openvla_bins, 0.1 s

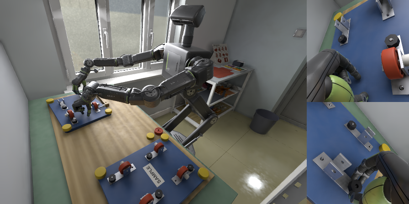R -530 -70 1022, -9 85 52, -55 39 -74, 18, tips 14 32 124, 23 64 125, 6 66 125, -11 43 56, -22 42 51. L -410 68 834, -9 85 52, 92 26 -28, 14, tips 14 -26 124, 15 -67 125, 6 -43 74, -9 -40 66, -21 -39 59. Base. Camera 565, 8 -85 -52

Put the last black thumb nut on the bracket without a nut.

128 128 128 128 128 128 8 128 128 128 128 128 128 128 128 128 128 128 128 128 128 128 128 128 128 128 128 128 36 128 128 128 128 128 128 128 128 128 128 128 128 128 128 128 128 128 128
